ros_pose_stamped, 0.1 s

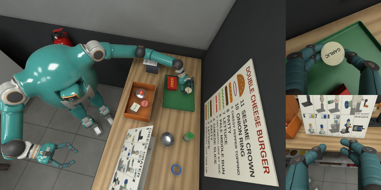R 465 -172 201, 60 59 -54, 70 -71 0, 31, tips 0 -25 146, 12 24 147, -12 24 147. L 538 662 58, 62 12 -77, 17 -98 -1, 41, tips 0 29 145, 12 -29 147, -12 -29 147. Base. Camera 708 53 959, -35 31 -89, 63 78 3
right_pose: {position: {x: 0.4653, y: -0.1725, z: 0.2009}, orientation: {x: -0.813, y: -0.331, z: -0.444, w: 0.181}}
right_gripper: {position: 0.0313}
right_thumb: {thumb_x: 0.0000, thumb_y: -0.0249, thumb_z: 0.1456}
right_index: {index_x: 0.0115, index_y: 0.0236, index_z: 0.1468}
right_middle: {middle_x: -0.0115, middle_y: 0.0236, middle_z: 0.1468}
left_pose: {position: {x: 0.5383, y: 0.6624, z: 0.0580}, orientation: {x: -0.938, y: -0.081, z: -0.335, w: 0.033}}
left_gripper: {position: 0.0408}
left_thumb: {thumb_x: 0.0000, thumb_y: 0.0288, thumb_z: 0.1453}
left_index: {index_x: 0.0115, index_y: -0.0293, index_z: 0.1466}
left_middle: {middle_x: -0.0115, middle_y: -0.0287, middle_z: 0.1466}
base: {forward: 0.0000, left: 0.0000, turn_left: 0.000}

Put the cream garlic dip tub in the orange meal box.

right_pose: {position: {x: 0.4648, y: -0.1725, z: 0.2009}, orientation: {x: -0.813, y: -0.331, z: -0.444, w: 0.181}}
right_gripper: {position: 0.0322}
right_thumb: {thumb_x: 0.0000, thumb_y: -0.0248, thumb_z: 0.1456}
right_index: {index_x: 0.0115, index_y: 0.0239, index_z: 0.1469}
right_middle: {middle_x: -0.0115, middle_y: 0.0239, middle_z: 0.1469}
left_pose: {position: {x: 0.5075, y: 0.6598, z: 0.0959}, orientation: {x: -0.942, y: -0.047, z: -0.332, w: 0.020}}
left_gripper: {position: 0.0258}
left_thumb: {thumb_x: 0.0000, thumb_y: 0.0204, thumb_z: 0.1435}
left_index: {index_x: 0.0115, index_y: -0.0221, index_z: 0.1454}
left_middle: {middle_x: -0.0115, middle_y: -0.0220, middle_z: 0.1448}
